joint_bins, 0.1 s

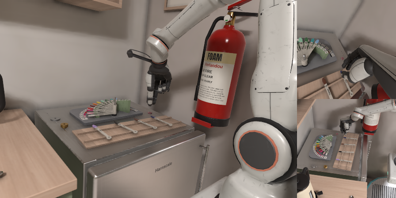R joints 8 5 113 -50 44 55, 614 -146 100, 2 1 -100, 67 -74 0, 12, tips 22 50 177, 33 83 178, 9 83 178, -14 57 94, -31 55 85. Torso joints 432. Base. Camera -49 430 321, 74 -63 -24, -62 -78 11

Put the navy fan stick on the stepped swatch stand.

126 129 130 118 145 151 22 128 128 128 128 128 128 128 128 128 128 128 128 128 128 128 128 128 128 128
